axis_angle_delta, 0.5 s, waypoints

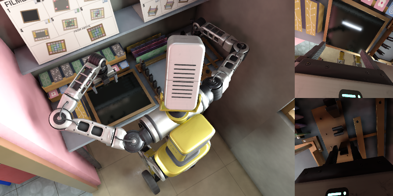R 468 -490 881, 17 -3 -99, -13 -99 0, 38. L 403 167 1053, 0 0 -100, 0 -100 0, 110. Base. Camera -214 311 2049, 39 -25 -89, -56 -83 -1

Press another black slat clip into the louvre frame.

right position: 0.0 0.0 0.5; gripper: 0.0
left position: 0.0 0.0 0.0
base: 0.0 0.0 0.0
